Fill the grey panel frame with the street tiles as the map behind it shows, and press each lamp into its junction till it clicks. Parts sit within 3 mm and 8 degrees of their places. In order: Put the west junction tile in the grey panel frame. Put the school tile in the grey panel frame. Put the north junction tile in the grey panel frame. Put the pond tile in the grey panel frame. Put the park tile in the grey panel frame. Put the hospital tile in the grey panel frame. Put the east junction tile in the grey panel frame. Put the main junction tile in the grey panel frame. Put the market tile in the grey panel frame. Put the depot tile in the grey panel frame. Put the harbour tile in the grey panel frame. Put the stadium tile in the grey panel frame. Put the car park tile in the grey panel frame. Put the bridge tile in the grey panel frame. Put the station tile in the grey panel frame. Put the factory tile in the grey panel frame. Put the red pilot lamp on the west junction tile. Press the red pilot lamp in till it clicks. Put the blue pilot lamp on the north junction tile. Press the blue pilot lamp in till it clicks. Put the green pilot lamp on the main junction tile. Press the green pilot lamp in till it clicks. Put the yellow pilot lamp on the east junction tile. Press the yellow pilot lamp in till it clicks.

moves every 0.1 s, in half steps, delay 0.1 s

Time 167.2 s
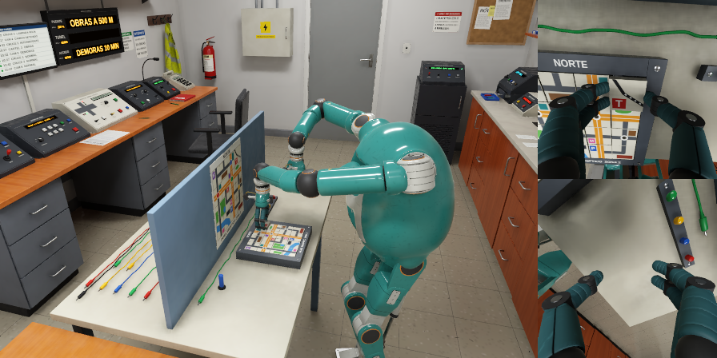C526 R529703636500600500427500568068t500457646i512542647m488542646e563627701 L491719595499600499529501596044t500530645i512469647m488469647e532646535

R483510519500504500500t500508500i500492500m500492500 Lt500494499i500506499m500506499
R463518538500508500500t500512500i500488500m500488500 Lt500500501i500501500m500501500
R444528560500512500500t500512500i500488500m500488500 Lt500501500i500498500m500498500
R428536577500516502500t500512500i500488500m500488500 L500502500t500503500i500497500m500497500
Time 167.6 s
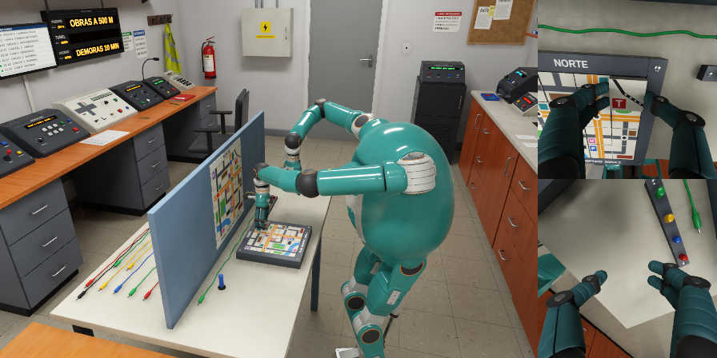C526 R524706642500600500429500571052t500465646i512534647m488534647e564628701 L491719595499600499528501596045t500531645i512469647m488469647e532646535

R422540587500518502500 L500490500t500504500i500496500m500496500
R424538585500516502500t500505499i500497500m500497500e494508498 L502476496t500509500i500492500m500492500
R437534570500514500500t500503500i500497500m500497500 L510466477500500500500t500511500i500491500m500491500
R452530551500510500500t500503499 L521466451t500508500
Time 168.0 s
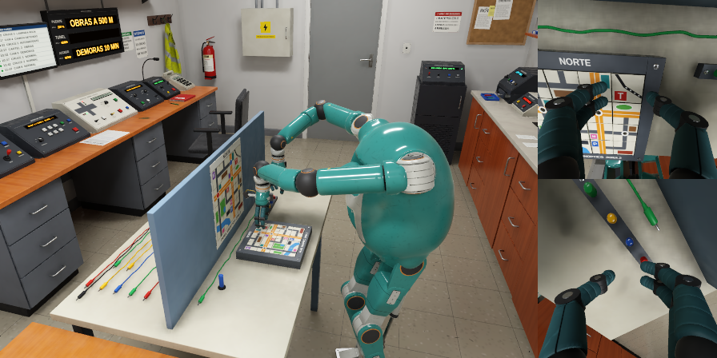C526 R508714660500600500439500579034t500474645i512526647m488526647e565630702 L492716594499600499529502596056t500537645i512463647m488463647e531644533

R474522528t500507498i500494499m500494499 L535474422
R491516509502502502500t500501500i500499500m500499500 L549484399i500499500m500499500
R498510502t500505499i500496499m500496499 L554488385500500498500
Rt500499501i500499500m500499500 L556488382
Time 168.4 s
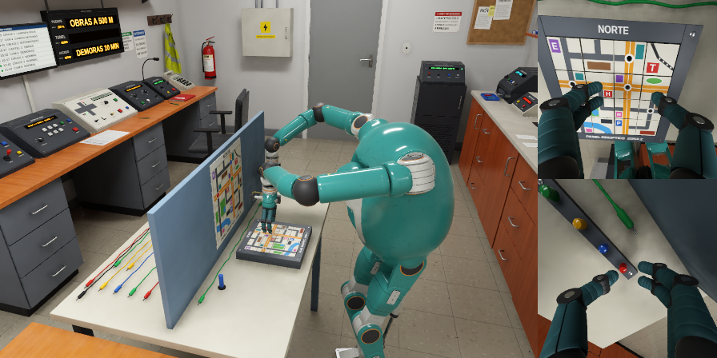C526 R503719665500600500442500581027t500478645i512522646m488522646e563632701 L500711577499600499529501596067t500543645i512458647m488458647e527641512

Rt500502500i500497500m500497500 L556490380
Rt500498501i500500501m500500501 L556490380
L556490380500500498500
L556488382
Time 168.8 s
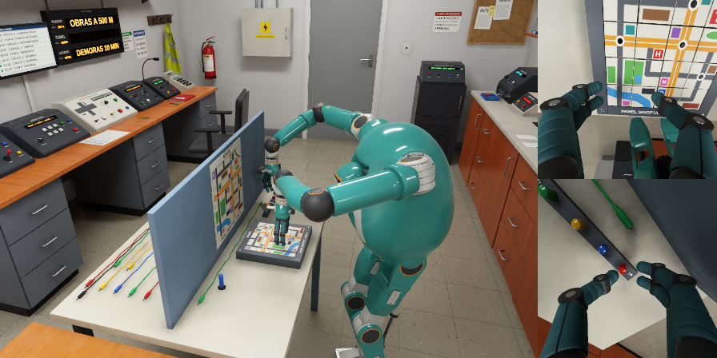C526 R503719665500600500442500581025t500479645i512521647m488521647e562633701 L512708551499600499529501596067t500543645i512458647m488458647e531638483

L556488382500500496500
L556488382
L556488382500500498500
L556488382e597460406
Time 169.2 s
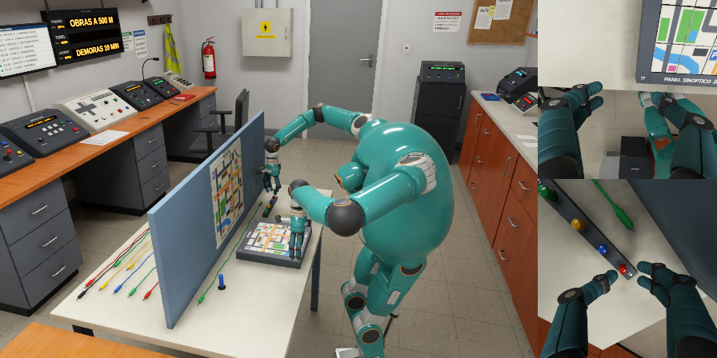C526 R503719665500600500442500581026t500478645i512521647m488521647e563633701 L524706525500600500529500596067t500543645i512458647m488458647e545633458

L556488384e606454417
L554488387
L543492407
L531494434
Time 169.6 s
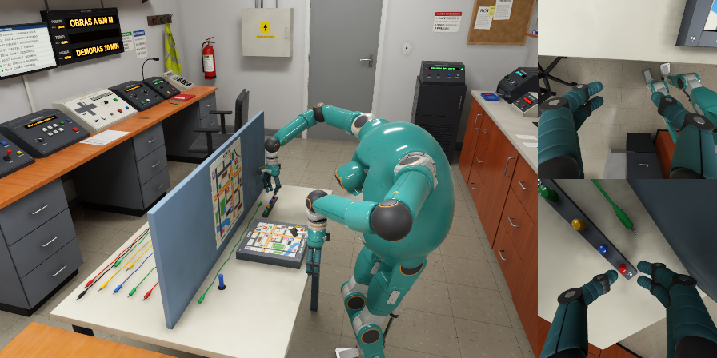C526 R503719665500600500442500581026t500478645i512521647m488521647e563633701 L535703501500600500529500596067t500543645i512458647m488458647e568624440

L514496465
R500500500
L500500500
hold
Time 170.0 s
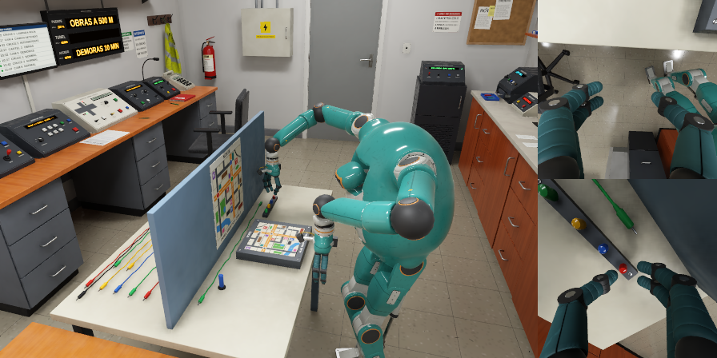C526 R503719665500600500442500581026t500478645i512521647m488521647e563633701 L538703494500600500529500596067t500543645i512458647m488458647e578620435

L500500500
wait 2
R506510494t500503500i500496500m500496500
R513520491t500505500i500494500m500494500
R513526491
